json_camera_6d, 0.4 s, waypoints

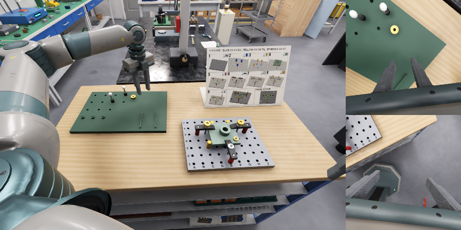R 429 159 338, 0 71 71, 86 36 -36, 128. L -143 -124 772, 0 71 71, 73 -49 49, 42. Base. Head 31 45. Camera 576, 0 -71 -71
{"right": {"position": [0.429, 0.159, 0.338], "rotation": [0.514, -0.607, 0.607, 0.858, 0.363, -0.364], "gripper": 0.128}, "left": {"position": [-0.143, -0.124, 0.772], "rotation": [-0.688, -0.511, 0.515, 0.726, -0.488, 0.486], "gripper": 0.042}, "base": [0.000, 0.000, 0.000], "head": [0.540, 0.784]}

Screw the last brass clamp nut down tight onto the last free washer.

{"right": {"position": [0.429, 0.159, 0.338], "rotation": [0.514, -0.606, 0.607, 0.858, 0.363, -0.364], "gripper": 0.128}, "left": {"position": [-0.210, -0.133, 0.829], "rotation": [-0.930, -0.260, 0.261, 0.368, -0.658, 0.657], "gripper": 0.042}, "base": [0.000, 0.000, 0.000], "head": [0.539, 0.784]}
